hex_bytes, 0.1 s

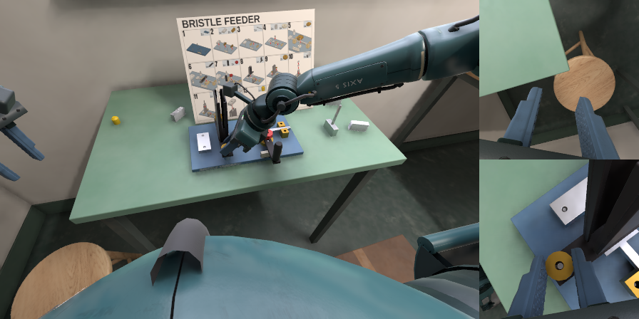R -33 394 378, -56 82 13, 23 0 97, 26. L -371 276 223, 0 100 0, -32 0 -95, 36. Base. Head -12 50. Camera 1257, 0 77 64, 100 0 0

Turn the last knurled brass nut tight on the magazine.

80480380373880090FFFF800800800800800800AC7800800800800800
